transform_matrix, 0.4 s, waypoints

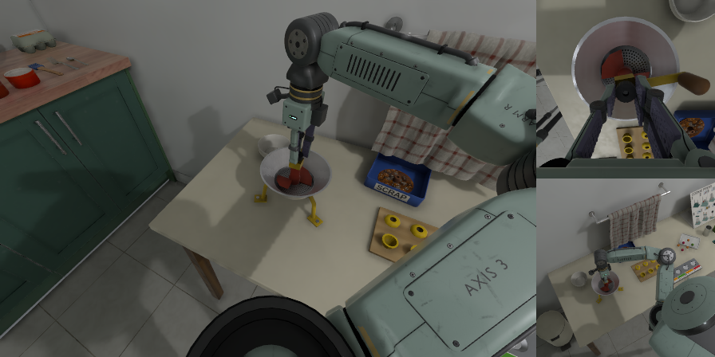R 661 -59 190, 0 0 -100, 84 -54 0, 26. Base. Camera 236 2 556, 68 2 -74, 3 -100 0
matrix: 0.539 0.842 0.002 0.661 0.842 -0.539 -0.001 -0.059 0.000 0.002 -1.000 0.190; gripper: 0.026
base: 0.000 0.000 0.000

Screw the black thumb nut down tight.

matrix: 0.537 0.844 0.002 0.661 0.844 -0.537 -0.001 -0.059 0.001 0.002 -1.000 0.192; gripper: 0.041
